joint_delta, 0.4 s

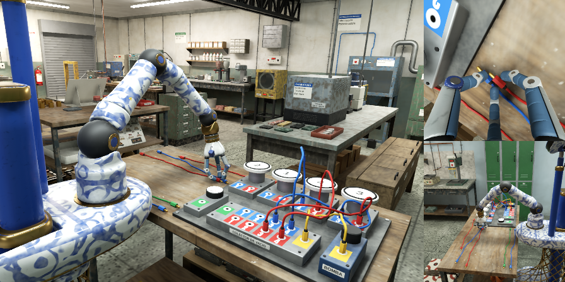R joints -19 46 -23 95 2 41 -93, 562 -40 886, 2 -26 -97, -7 96 -26, 28, tips 0 -22 147, 19 11 147, -19 11 147. Torso joints 571. Base. Camera -369 -773 1363, 74 62 -26, 65 -76 3

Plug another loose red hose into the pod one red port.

R568475551490547527448501t500500500i500500500m500500500 B500500500
